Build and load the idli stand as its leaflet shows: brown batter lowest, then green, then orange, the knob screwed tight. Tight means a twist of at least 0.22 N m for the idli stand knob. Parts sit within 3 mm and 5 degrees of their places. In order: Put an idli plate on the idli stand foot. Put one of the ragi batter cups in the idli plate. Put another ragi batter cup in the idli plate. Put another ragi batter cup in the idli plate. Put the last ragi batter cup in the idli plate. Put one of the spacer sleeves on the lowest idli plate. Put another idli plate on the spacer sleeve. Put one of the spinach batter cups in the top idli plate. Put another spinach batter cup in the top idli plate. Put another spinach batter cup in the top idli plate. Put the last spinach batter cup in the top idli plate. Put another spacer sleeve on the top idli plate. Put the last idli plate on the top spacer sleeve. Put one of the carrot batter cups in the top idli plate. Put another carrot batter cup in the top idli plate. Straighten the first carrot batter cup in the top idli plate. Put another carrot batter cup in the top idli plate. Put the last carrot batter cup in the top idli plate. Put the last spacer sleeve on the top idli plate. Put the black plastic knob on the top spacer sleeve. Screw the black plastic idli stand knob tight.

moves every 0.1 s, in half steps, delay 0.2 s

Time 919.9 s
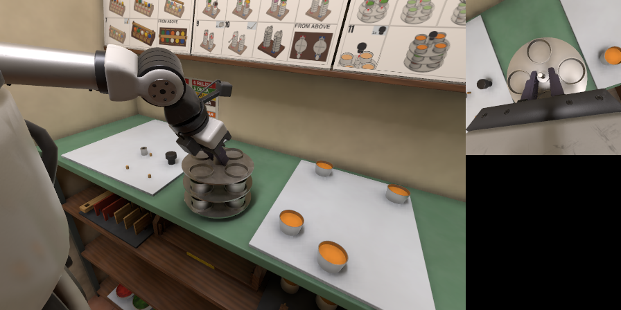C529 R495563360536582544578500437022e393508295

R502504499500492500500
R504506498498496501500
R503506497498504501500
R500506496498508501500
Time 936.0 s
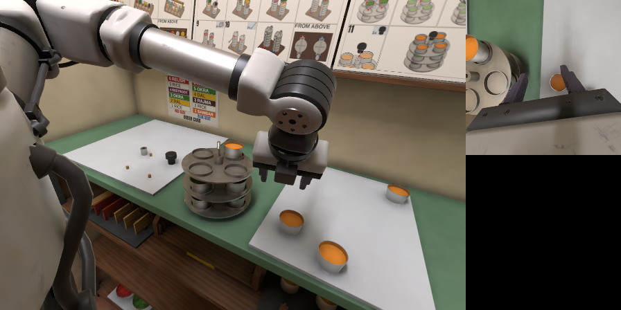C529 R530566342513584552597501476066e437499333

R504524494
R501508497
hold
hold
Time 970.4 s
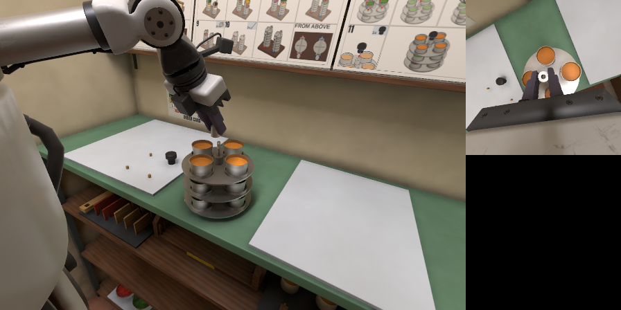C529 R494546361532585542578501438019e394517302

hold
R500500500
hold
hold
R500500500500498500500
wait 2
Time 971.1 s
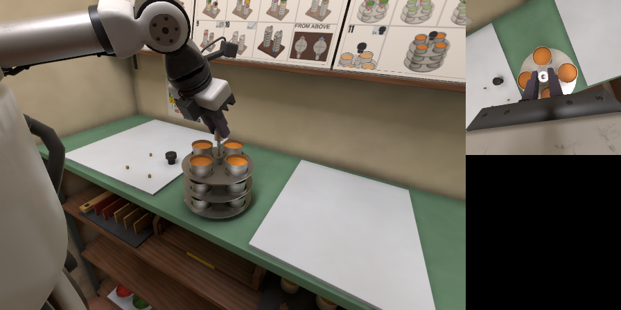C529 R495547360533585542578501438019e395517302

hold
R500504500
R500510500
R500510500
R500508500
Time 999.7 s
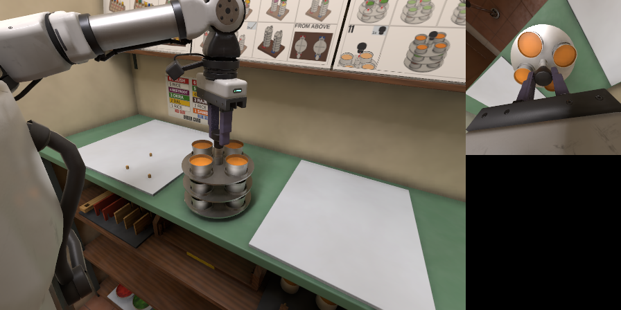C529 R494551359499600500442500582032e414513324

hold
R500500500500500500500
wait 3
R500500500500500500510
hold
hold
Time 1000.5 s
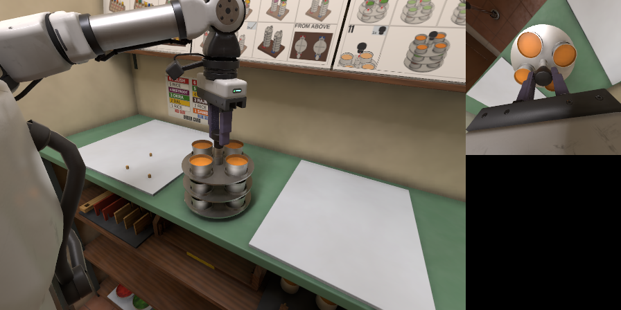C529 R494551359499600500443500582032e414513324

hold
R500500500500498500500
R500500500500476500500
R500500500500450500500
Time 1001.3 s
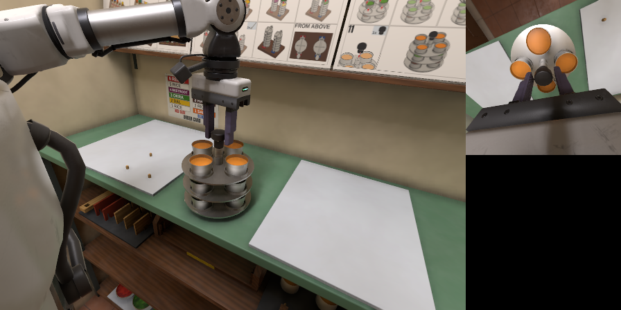C529 R494551359499600500408499539042e414508323

R500500500499384498500
R498500501500384500500
R500500500500384500500e505456485
R502500499500384500500e504466488
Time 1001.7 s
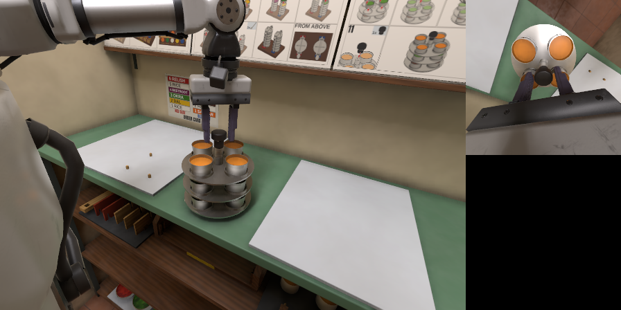C529 R494551359499600500411500454042e414501320

R500500500499384498500e500490496
R500500500499384498500e500502500
R500500500500384500500e498504501
R500500500500384500500e501502502
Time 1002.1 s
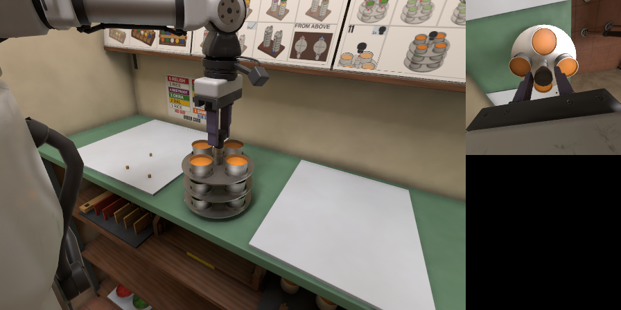C529 R494551359500600500479500402042e414497318

R500500500500384500500e500500500
R500500500500384500500e500502500
R500500500500384500500e501504502
R500500500500384500500e501492497
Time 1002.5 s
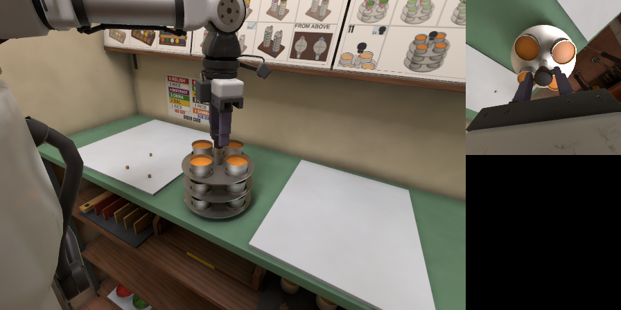C529 R494551359500600500553500415042e414497318

R500500500500384500500e500498500
R500500500500384500500e501494497
R500500500500384500500e501506502
R500500500500384500500e500500500
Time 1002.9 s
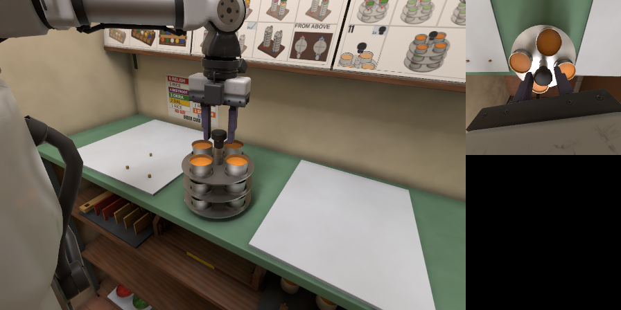C529 R494551359500600500600500497042e414496318

R500500500500384500500e499506503
R500500500500384500500e502496499
R500500500500384500500e501504502
R500500500500386500500e502496499
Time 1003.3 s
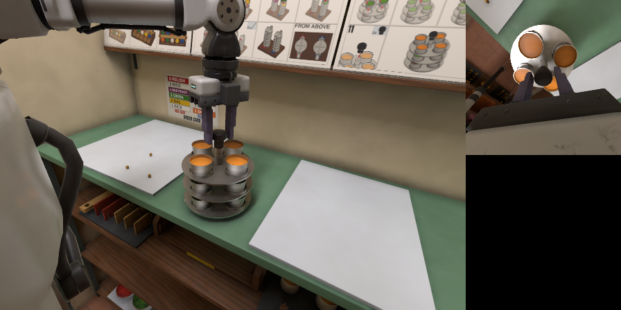C529 R494551359500600500574500568042e414497318

R500500500500402500500
R500500500500424500477
R500500500500454500500
hold
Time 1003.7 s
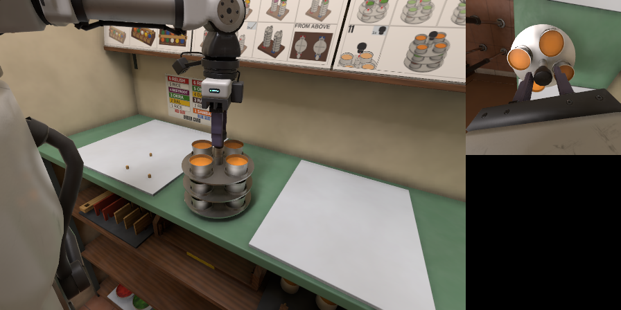C529 R494551359500600500498500600042e415493317

hold
hold
hold
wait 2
R500500500500526500500
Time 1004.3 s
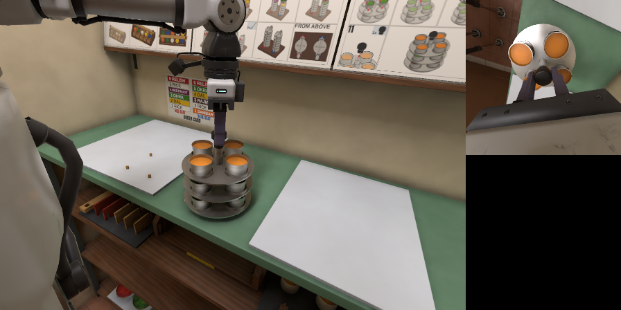C529 R494551359500600500491500600032e415492316

R500500500500556500500
R500500500500586500500e495536515
R500500500500606500500
R498500501500614500500
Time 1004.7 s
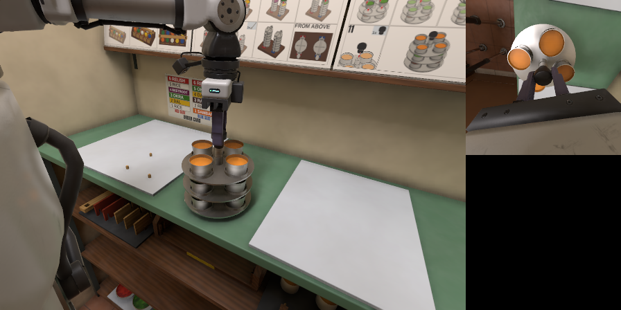C529 R494551359500600500520500598032e415495317

R499500503500616500500
R499500503500616500500
R501500502500616500500
R501500502501616502500e500512504
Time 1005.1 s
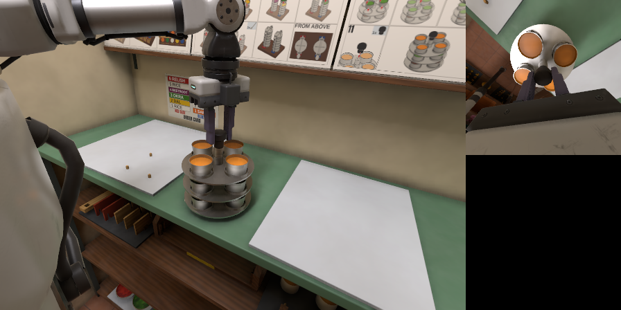C529 R494551359500600500592500539032e414505321

R501500502500616500500e501504502
R501500502500616500500e501490497
R501500502502616499500e502494499
R501500502502616499500
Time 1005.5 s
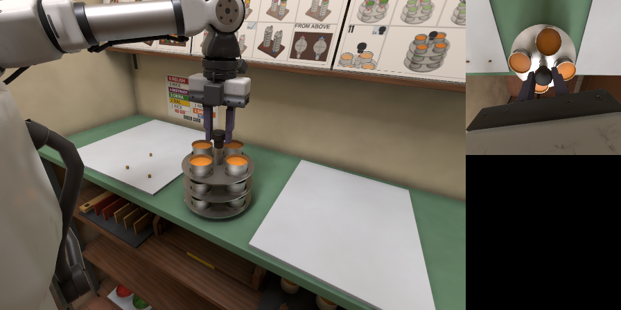C529 R494551359500600500593500464032e414507322

R501500502502616499500e502498499
R503500501502616499500
R503500501500616500500e500498500
R503500501500618500500e502492499
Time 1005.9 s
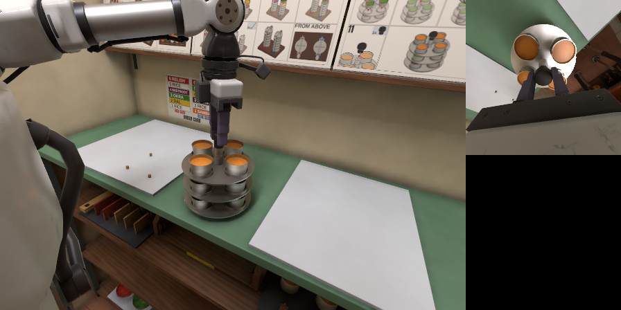C529 R494551359500600500522500402032e414508322

R503500501502616499500
R503500501500616500500e500498500
R503500501500616500500e500496500
R502500499500616500500e498490496
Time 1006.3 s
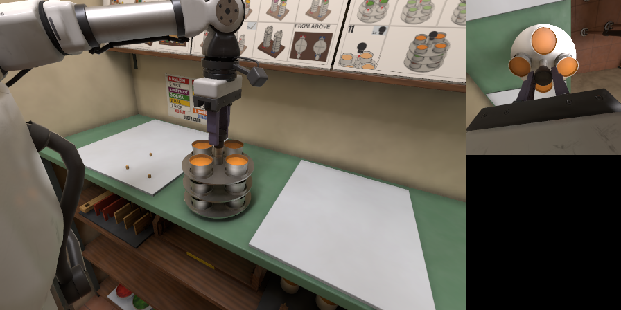C529 R494551359499600500438499421032e414508322

R502500499500618500500e499496498
R502500499500618500500e499510503
R502500499500616500500e499496498
R502500499500616500500
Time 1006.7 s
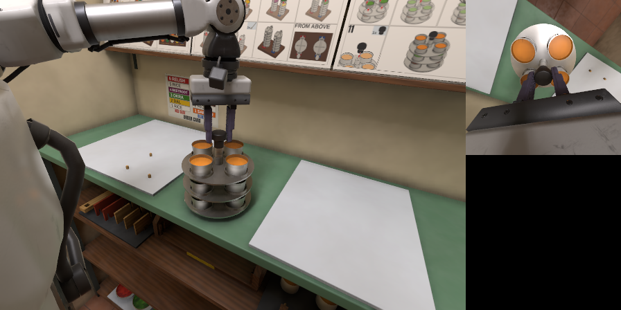C529 R494551359499600500400499498032e414508322

R500500500500612500500
R500500500500594500500
R500498500500570500500
R500498500500540500500
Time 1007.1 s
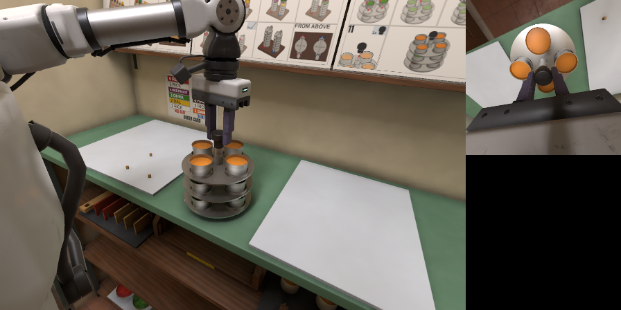C529 R494551359500600500429500570032e414511323

hold
hold
hold
hold
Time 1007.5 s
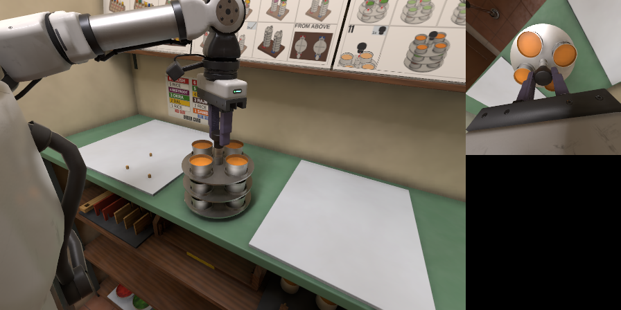C529 R494551359500600500442500582032e414513324

hold
hold
R498496501
hold
hold
R498496501500500500510
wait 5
R502502499500486500500
R502502499500460500500e498482494
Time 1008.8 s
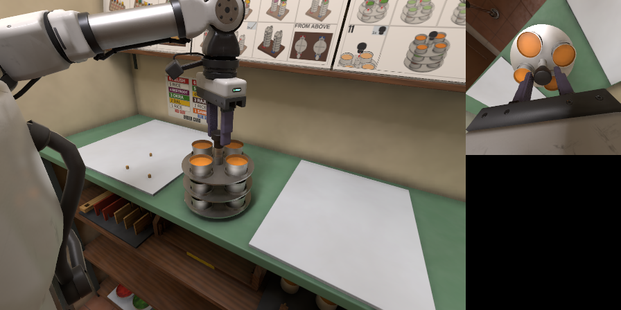C529 R494550359500600500442500582042e414512324

R500500500500430500500
R499500498500404500500
R500500500500390500500
R500500500500384500500
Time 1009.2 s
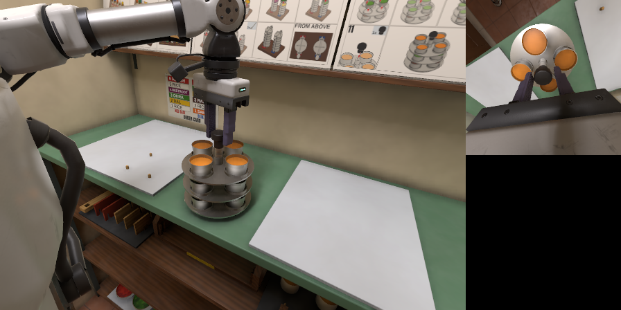C529 R494551359499600500416499554042e414508322

R500500500499384498500
R500500500499384498500
R500500500500384500500e504456483
R500500500500384500500e501480491
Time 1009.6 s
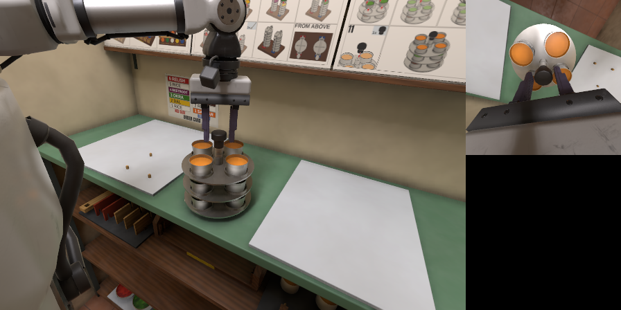C529 R494551359500600500404500470042e414500320

R500498500500384500500e500492496
R500500500500384500500e499506503
R500500500500384500500e500500500
R500500500500384500500e498506501
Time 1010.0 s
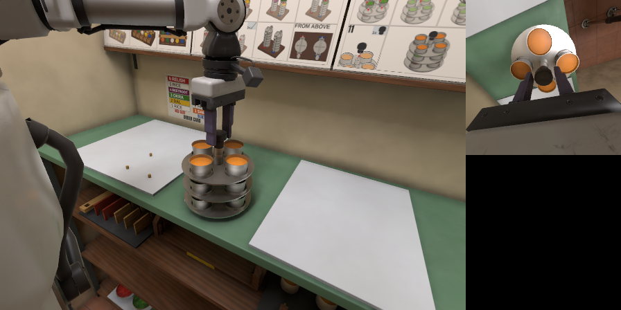C529 R494551359499600500462500407042e414497318

R500500500500384500500e499496498
R500500500500384500500e500500500
R500500500500384500500e499496498
R500500500502384499500e498506501
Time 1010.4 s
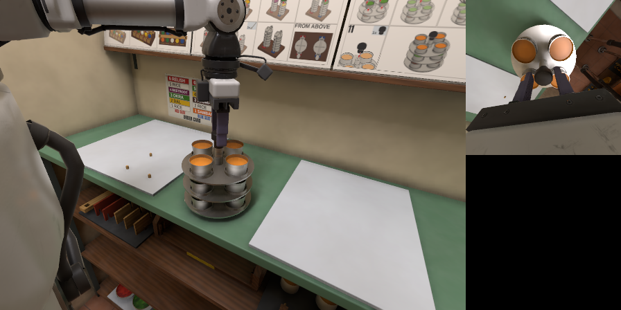C529 R494551359500600500537500407042e414497318

R500500500500384500500e500500500
R500500500500384500500e501504502
R500500500500384500500e500500500
R500500500500384500500e498504501
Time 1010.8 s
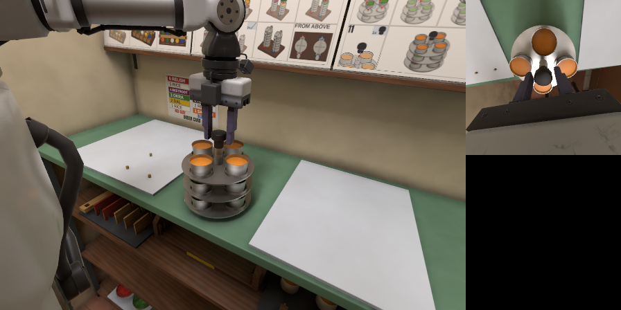C529 R494551359500600500595500469042e414497318

R500500500500384500500e500498500
R500500500500384500500e501492497
R500500500500384500500e502496499
R500500500500384500500
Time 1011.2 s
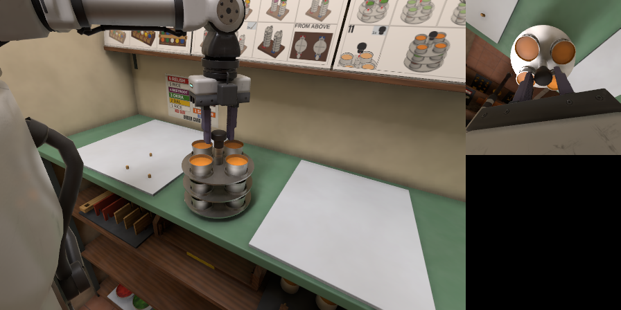C529 R494551359500600500578500563042e414497318

R500500500500396500500e506472489
R500500500500416500500e505478491
R500500500500446500477e500498500
R500500500500476500500
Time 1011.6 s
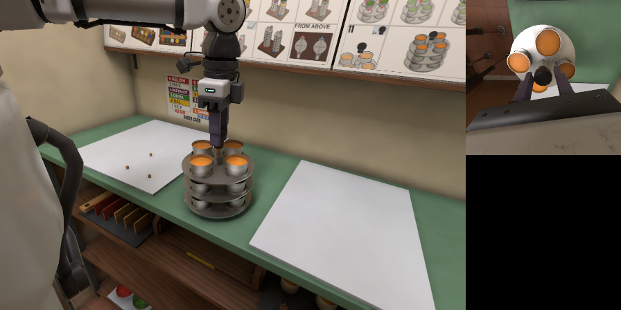C529 R494551359500600500508500600042e415493316

R500500500
hold
hold
hold
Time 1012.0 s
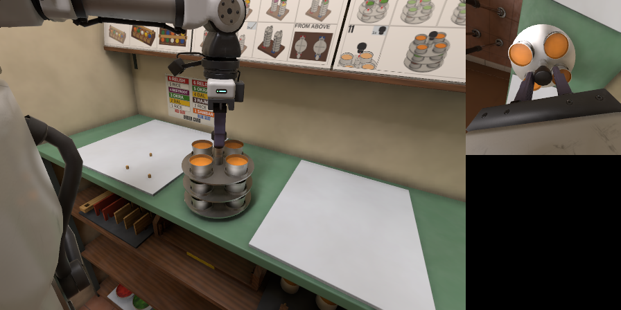C529 R494551359500600500491500600033e415493317

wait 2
R500500500500526500500
R500500500500556500500
R500500500500584500500
R498500501500602500500e495542515
